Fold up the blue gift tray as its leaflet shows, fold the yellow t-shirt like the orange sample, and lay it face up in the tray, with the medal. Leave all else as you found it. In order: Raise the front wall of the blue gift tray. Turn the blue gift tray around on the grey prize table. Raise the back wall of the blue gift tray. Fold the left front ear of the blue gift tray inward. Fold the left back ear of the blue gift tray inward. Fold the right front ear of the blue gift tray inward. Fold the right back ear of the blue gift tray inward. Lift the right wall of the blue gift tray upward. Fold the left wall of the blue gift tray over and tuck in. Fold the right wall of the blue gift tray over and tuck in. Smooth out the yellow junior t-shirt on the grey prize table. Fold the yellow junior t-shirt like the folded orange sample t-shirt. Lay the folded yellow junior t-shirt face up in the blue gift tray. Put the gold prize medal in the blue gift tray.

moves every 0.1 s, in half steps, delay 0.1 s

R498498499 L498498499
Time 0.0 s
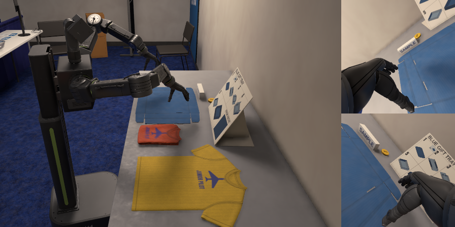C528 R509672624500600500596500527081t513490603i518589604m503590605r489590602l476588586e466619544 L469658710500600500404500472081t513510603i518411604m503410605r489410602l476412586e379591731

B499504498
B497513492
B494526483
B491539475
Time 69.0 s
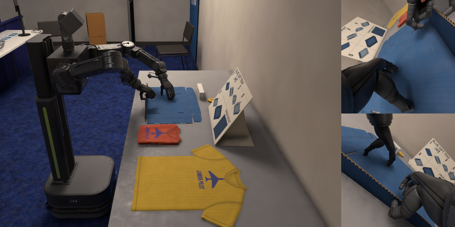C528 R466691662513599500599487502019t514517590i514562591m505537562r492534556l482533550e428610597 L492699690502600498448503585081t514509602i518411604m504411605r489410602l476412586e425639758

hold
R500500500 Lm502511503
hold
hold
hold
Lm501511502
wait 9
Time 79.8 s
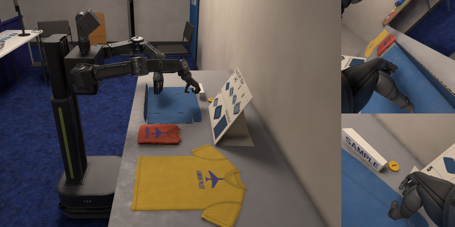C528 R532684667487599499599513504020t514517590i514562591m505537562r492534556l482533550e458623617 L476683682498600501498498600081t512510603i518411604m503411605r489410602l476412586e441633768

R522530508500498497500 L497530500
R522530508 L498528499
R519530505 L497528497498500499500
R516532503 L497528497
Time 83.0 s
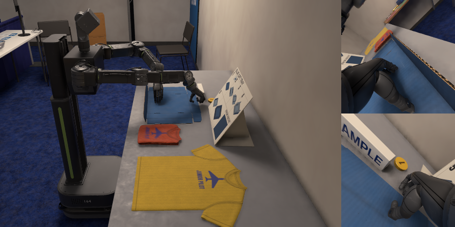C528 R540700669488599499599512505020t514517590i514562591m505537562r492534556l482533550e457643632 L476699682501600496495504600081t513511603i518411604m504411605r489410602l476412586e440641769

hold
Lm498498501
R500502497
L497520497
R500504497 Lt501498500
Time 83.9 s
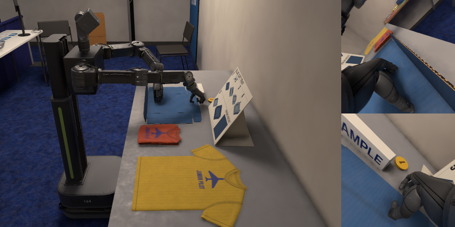C528 R540701669488599499599512505020t514517590i514562591m505537562r492534556l482533550e457643633 L476699682501600497496503600081t513511603i518411604m503410605r489410602l476412586e440641769

R497504497
R498504496 Lt501495501
R498504496
R500504497 Lt501497500
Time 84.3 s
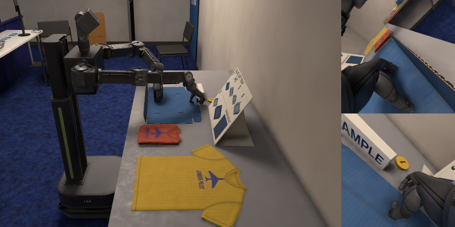C528 R540702669488599499599512505020t514517590i514562591m505537562r492534556l482533550e457644633 L476699682501600497496503600081t513509603i518411604m503410605r489410602l476412586e440641769

R500504497
hold
hold
Ri499501501
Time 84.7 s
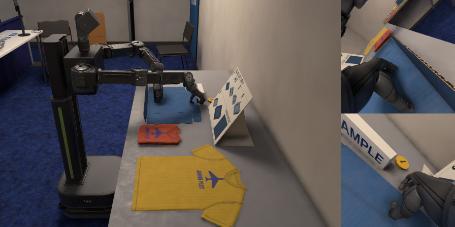C528 R540702669488599499599512505020t514517590i514561591m505537562r492534556l482533550e457644633 L476698682501600497496503600081t513509603i518411604m503410605r489410602l476412586e440641769

hold
hold
Ri499501502
Lt502497501
Ri499502502
R498502496
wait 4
Ri499503501
hold
R495504496
R494504498
R493504496
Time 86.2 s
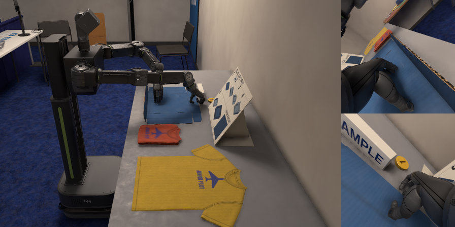C528 R540702670488599499599512505020t514517590i514562592m505537562r492534556l482533550e457644633 L476698682501600497496503600081t513509603i518411604m503410605r489410602l476412586e440641769

R493504496 Lm499498501
R493504496e502508486
R493504496i500500501
R493504496
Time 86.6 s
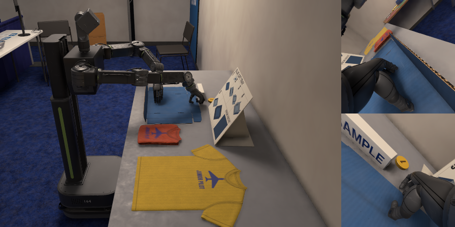C528 R539702670489599499599511505021t514517590i513564592m505537562r492534556l482533550e457643630 L476698682501600497496503600081t513509603i518411604m503410605r489410602l476412586e440641769

R494504495i500499500
R493504496
Rt499500500i500498500
R493502496
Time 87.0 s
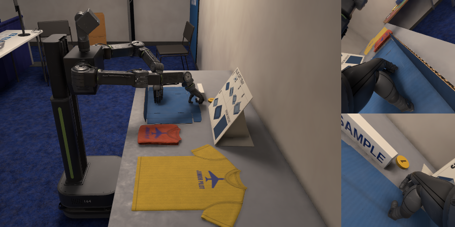C528 R539702669488599499599512505021t514517590i513563591m505537562r492534556l482533550e458644628 L476698682501600497496503600081t513509603i518411604m503410605r489410602l476412586e440641769

R493502496i500498501
R493502496
R493502496
R493504496i500496500
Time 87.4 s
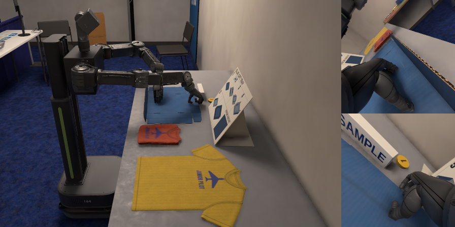C528 R538702669489599499599511505021t513517590i513564592m505537562r492534556l482533550e458643626 L476698682501600497496503600081t513509603i518411604m503410605r489410602l476412586e440641769

R491504495i500495499
R491504495i501493499
R491504495i501492499
R490506497i501491499
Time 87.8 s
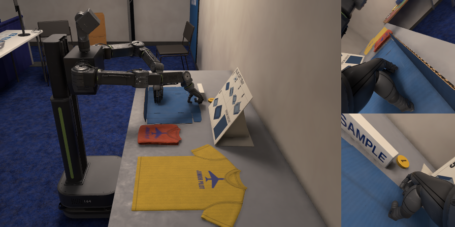C528 R537701669489599499599511505022t513517590i513567592m505537562r492534556l482533550e458643624 L476698682501600497496503600081t513509603i518411604m504410605r489410602l476412586e440641769

R490506497i501489498 L498518499
R500500497500500500500
Ri502487497
Ri502486497
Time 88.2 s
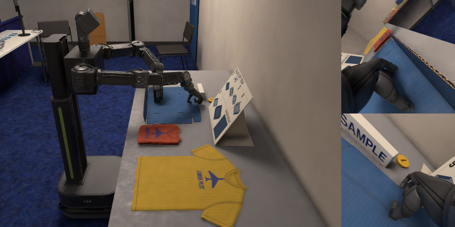C528 R537701669489599499599511505022t513517590i513566593m505537562r492534556l482533550e458642624 L476698682501600498496502600081t514509603i518411604m504410605r489410602l476412586e440640769

Ri502487496 Lt500498500m497499501
hold
Ri502487496
Ri502487495
Lm496500501
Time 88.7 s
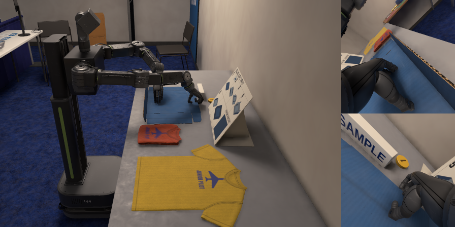C528 R538701669489599499599511504021t513517590i513564593m505537562r492534556l482533550e458642624 L476699682501600498496502600081t514509603i518411604m504409605r489410602l476412586e440640769

Ri502486495
Ri502486494 Lt499498500
Lm496501502
hold
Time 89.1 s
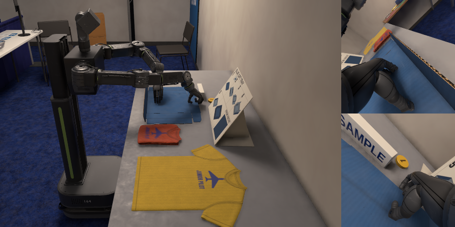C528 R538701669489599499599511504021t513517590i513564592m505537562r492534556l482533550e458642624 L476699682501600498496502600081t514509603i518411604m504409605r489410602l476412586e440640769

L500518497
Ri503486494
Ri503485494
Lt498498501m495502502
hold
Ri502485493
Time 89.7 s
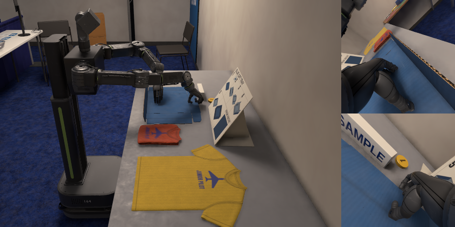C528 R538701669489599499599511504021t513517590i514563592m505537562r492534556l482533550e458642624 L476698682501600497496503600081t514509603i518411604m504410605r489410602l476412586e440641769

hold
Ri502484493 Lt498497500
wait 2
Ri503484493
hold
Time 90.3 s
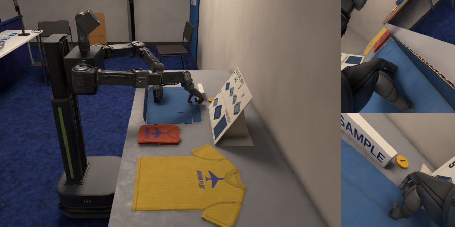C528 R538701669489599499599511504020t513517590i514563591m505537562r492534556l482533550e458642624 L476699682501600497496503600081t513509603i518411604m504410605r489410602l476412586e440641769

Lm495502501
Ri503483493
hold
hold
Lm494502502
Lt497497500
Ri503483492
hold
Ri503482492
Lm495503503
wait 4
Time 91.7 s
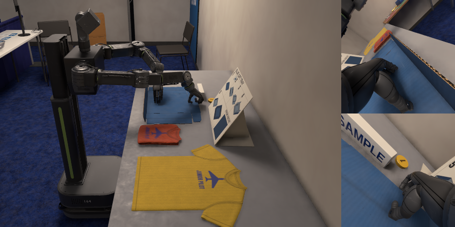C528 R538701669489599499599511504020t513517590i514563591m505537562r492534556l482533550e458642624 L476698682501600497496503600081t512508602i518411604m504410606r489410602l476412586e440641769

Ri503482492 Lt499498501
hold
Ri503481492 Lm494503501
hold
L500518500
Lt500498500
hold
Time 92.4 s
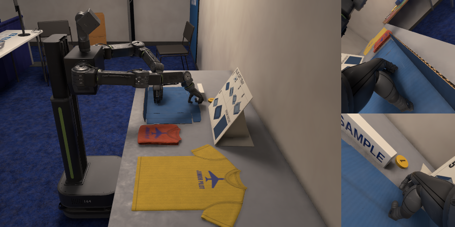C528 R538701669489599499599511504020t513517590i514562591m505537562r492534556l482533550e458642624 L476698682501600497497503600081t512508603i518411604m503411605r489410602l476412586e440641769

hold
Lm494502502
R492500501
R490498502
R492496501
R492496501
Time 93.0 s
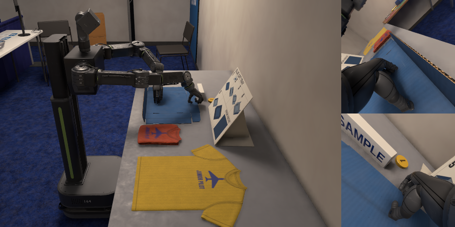C528 R538701669489599499599511504019t513517590i514559591m505537562r492534556l482533550e458642624 L476698682501600498497502600081t514508603i518411604m503409605r489410602l476412586e440640769

Ri503485493 Lm495504501
Ri503486493
hold
Ri502487493 Lm496505502
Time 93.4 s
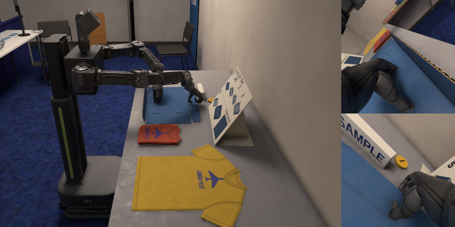C528 R538700669489599499599511504019t513517590i514559591m505537562r492534556l482533550e458642624 L476699682501600498497502600081t514508603i518411604m503409605r489410602l476412586e440640769

Ri502487494
hold
Ri502488494 Lt498498500
Lm496506502
hold
Ri502488495 Lm496506503
Ri502489495
Lm497507503
Lt497498501
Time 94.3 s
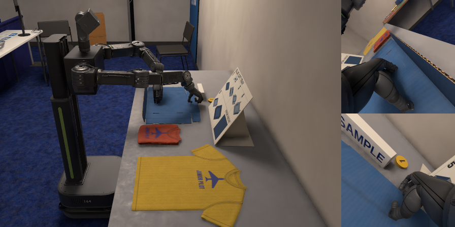C528 R537700669489599499599511504019t513517590i514560591m505537562r492534556l482533550e458642624 L476698682501600498496503600081t514508602i518411604m503409605r489410602l476412586e440640769

Ri502489495
R493498502i501490495
R495494503 Lt497498500m497507502
R495492503i501490496
R495488503 Lm497507502
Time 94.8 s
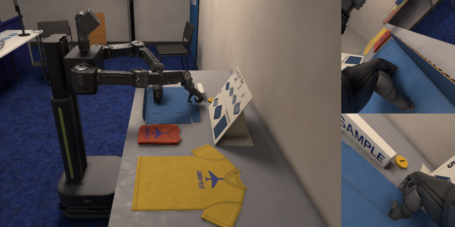C528 R537700669489599499599511504019t513517590i514561591m505537562r492534556l482533550e458642624 L476698682501600498496502600081t513508603i518411604m503410605r489410602l476412586e440640769

R493488502i501493497
R497490497i499506503
R497490497i498509504 L503520500m498508502
R497490497i498508503
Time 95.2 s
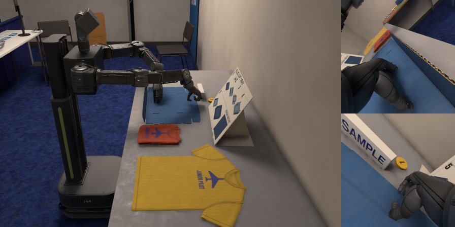C528 R536698670489599499599511505016t513517590i515553588m505537562r492534556l482533550e458641623 L476698682501600498496502600081t512508603i518411604m502409605r489410602l476412586e440641769

R497490497i499504501
R497492497 Lm498508502
R497492497i500501500
R496490499
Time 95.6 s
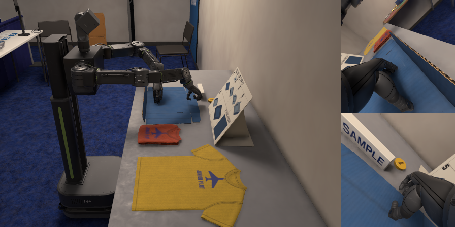C528 R536696669489599499599511505020t513517590i514561591m505537562r492534556l482533550e458639622 L476698682501600498496502600081t513509603i518411604m503410605r489410602l476412586e440641769

hold
Lm498508503
hold
Lt499497501
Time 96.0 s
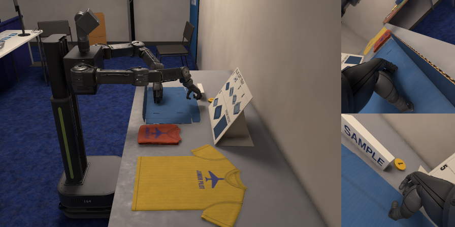C528 R535695669489599499599511505020t513517590i514562591m505537562r492534556l482533550e459638621 L476698682501600497496503600081t513509603i518411604m503410605r489410602l476412586e440641769

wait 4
R503502500
hold
Lm498508502
hold
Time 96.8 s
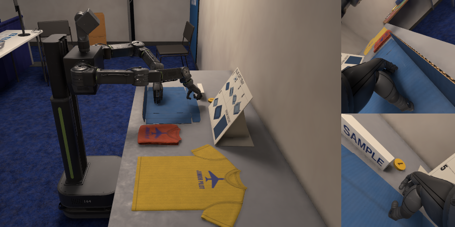C528 R535695670489599499599511505020t513517590i514562591m505537562r492534556l482533550e459639621 L476698682501600497496503600081t513509603i518411604m503410605r489410602l476412586e440641769

hold
Lt498497500
hold
hold
Lm499508503
hold
hold
Lm498509503
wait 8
Lm498510502
hold
hold
hold
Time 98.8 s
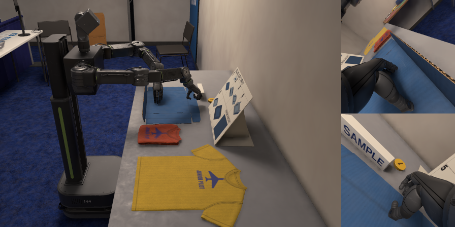C528 R535695670489599499599511505020t513517590i514562591m505537562r492534556l482533550e459639621 L476698682501600497496503600081t513509603i518411604m504410605r489410602l476412586e440641769

hold
hold
hold
hold
hold
Lm498510503
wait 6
Lm497510503
hold
hold
hold
Lt497497500
hold
Lm498510502
hold
Lt498498501
hold
hold
hold
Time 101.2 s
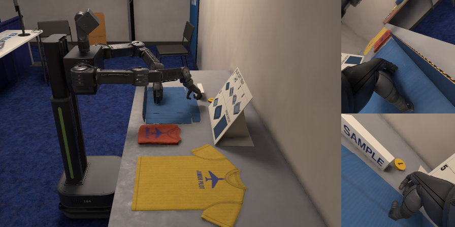C528 R535695669489599499599511505020t513517590i514562591m505537562r492534556l482533550e459639621 L476698682501600497496503600081t513509603i518411604m503411605r489410602l476412586e441641769

hold
hold
hold
hold
Lt499497500
Lm498509503
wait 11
Lm498510502
hold
hold
Lt499498501
hold
hold
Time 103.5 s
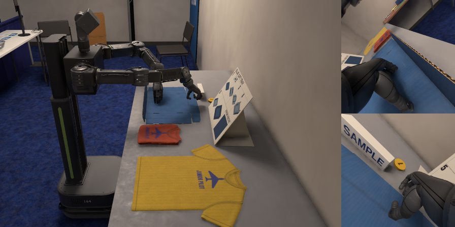C528 R535695670489599499599511505020t513517590i514562591m505537562r492534556l482533550e459639621 L476698682501600498496503600081t513509603i518411604m503411605r489410602l476412586e441641769

hold
hold
Lm498509503
hold
Lt500498500
Lt500497500
Lm498509503
Lt500497501
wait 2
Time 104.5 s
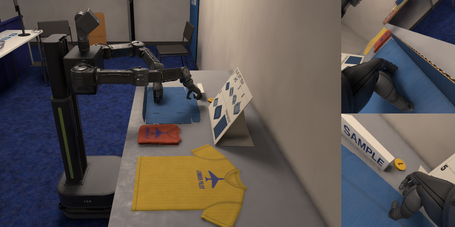C528 R535695670489599499599511505020t513517590i514562591m505537562r492534556l482533550e459639621 L476698682501600497496503600081t513508603i518411604m503410606r489410602l476412586e440641769

Lm498509502
hold
hold
hold
hold
hold
hold
Lt500498500
hold
Lm498508502
hold
hold
hold
hold
hold
hold
hold
Lm498508503
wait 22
Lm498509502
hold
hold
hold
hold
hold
hold
hold
hold
hold
Lm497508503
hold
hold
hold
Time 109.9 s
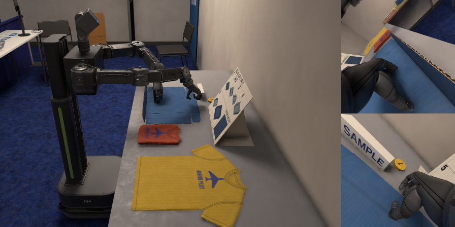C528 R535695670489599499599511505020t513517590i514562591m505537562r492534556l482533550e459639621 L476698682501600497496503600081t513508603i518411604m503410605r489410602l476412586e440641769

hold
hold
hold
hold
hold
hold
Lm498508502
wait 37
R507506498
R514512499501500498500
R516518500
R513522500
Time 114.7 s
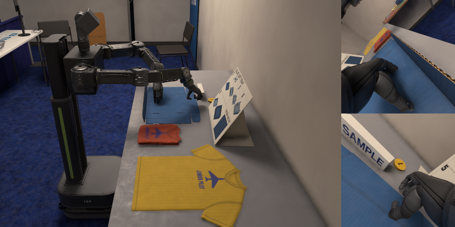C528 R537696670489599500599511505020t513517590i514562591m505537562r492534556l482533550e458640624 L476698682501600498496502600081t513508603i518411604m503410605r489410602l476412586e441641769

R507526501 Lt501498500
R504526498
R501518498
Lm497509503
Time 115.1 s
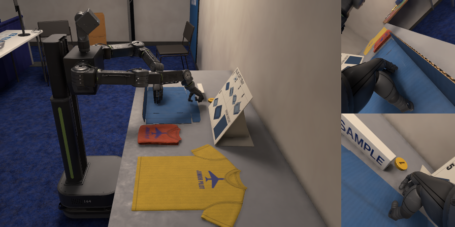C528 R538700670489599500599511505020t513517590i514562591m505537562r492534556l482533550e458642626 L476698682501600498496502600081t513508603i518411604m503410605r489410602l476412586e441641769

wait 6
R500502497
hold
R500504497
R501504498
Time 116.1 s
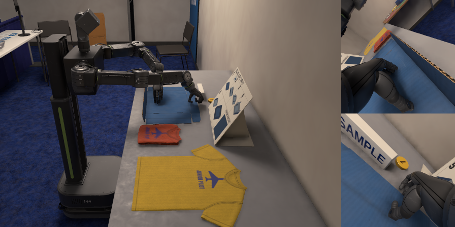C528 R538701670489599500599511505020t513517590i514562591m505537562r492534556l482533550e458643626 L476698682501600497496503600081t513508602i518411604m503410605r489410602l476412586e440641769

R500506500
hold
R498504499
R500504497
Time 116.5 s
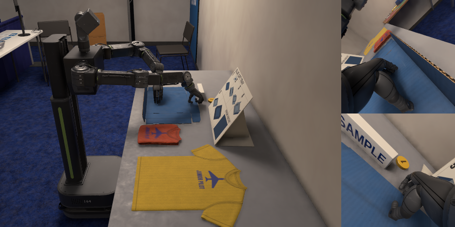C528 R538702670489599500599511505020t513517590i514562591m505537562r492534556l482533550e458643627 L476698682501600497496503600081t513508602i518411604m503410605r489410602l476412586e440641769

R500504497
R500506497
Lm497510502
R500500497
hold
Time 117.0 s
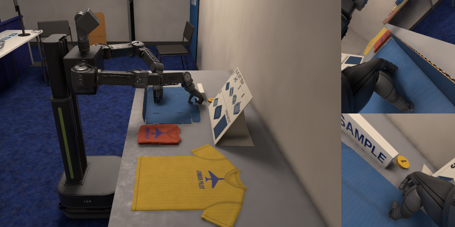C528 R538702670490599500599510505020t513517590i514562591m505537562r492534556l482533550e458644627 L476698682501600497496503600081t513508602i518411604m503410605r489410602l476412586e440641769

hold
Lm498510502
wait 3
R500502500
Ri499500501
Ri500500501 Lm498510503
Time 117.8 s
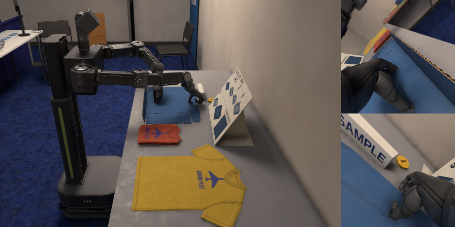C528 R538702670490599500599510505020t513517590i514562591m505537562r492534556l482533550e458644627 L476699682501600498496502600081t513509602i518411604m503410605r489410602l476412586e441641768

hold
R498502499
Ri500501500
R496502499
R494502498
R494502498
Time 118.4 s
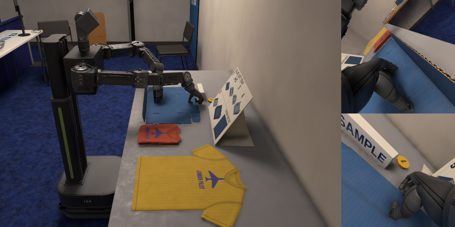C528 R538702670490599500599510505020t513517590i514562591m505537562r492534556l482533550e458643626 L476698682501600498496503600081t513509602i518411604m503410605r489410602l476412586e441641769

R494502498
R494502498
R494502498
R494502498 Lm498510503
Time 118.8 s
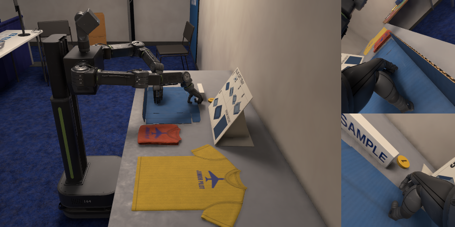C528 R537702670490599500599510505020t513517590i514563591m505537562r492534556l482533550e458643624 L476698682501600498496503600081t513508602i518411604m503410605r489410602l476412586e441641769

R494502498
R494502498i500498501
R493502499
Ri500496500
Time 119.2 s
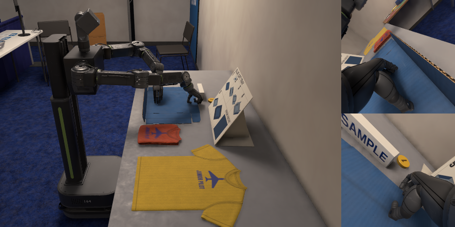C528 R536702670490599500599510505021t513517590i514564592m505537562r492534556l482533550e458643623 L476698682501600497496503600081t513508602i518411604m503410605r489410602l476412586e440641769

R493504499 Lt500498501
R491504498i500494499
R500500497500500500500i500493499
R501502498i501491499 L500520503
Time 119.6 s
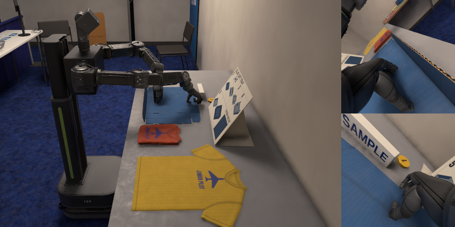C528 R536701670490599500599510505022t513517590i513567592m505537562r492534556l482533550e458642622 L476698682501600497496503600081t513509603i518411604m504410605r489410602l476412586e440641769

Lt500498500
Ri501491498
hold
Ri501491497
Ri501490497
Lm497510502
hold
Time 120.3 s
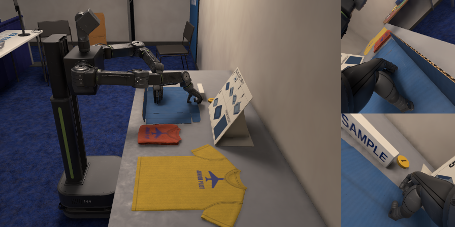C528 R536701670490600500599510505021t513517590i513564592m505537562r492534556l482533550e458642623 L476698682501600497496503600081t513508603i518411604m504410605r489410602l476412586e440641769

Ri501489497
R496504499i502489496
hold
Ri502488496 Lm497511503
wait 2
R493500499 Lt499498500
Ri502488496
R496498499i502487495
R496496499
